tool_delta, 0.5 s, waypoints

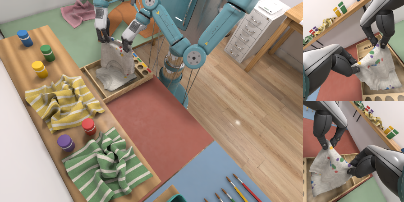R -142 622 700, 13 99 -4, -19 -2 -98, 3, tips 13 32 125, 21 49 125, 4 51 125. L -43 622 660, -12 99 7, 54 1 84, 3, tips 17 -34 125, 22 -51 126, 4 -53 124. Base. Camera 866, 10 85 52, 99 -11 0

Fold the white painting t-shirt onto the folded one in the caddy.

R482514498493499512497t505532487i497480490m501491495 L514467502504501514497t501470487i497522489m501505497 B500500500
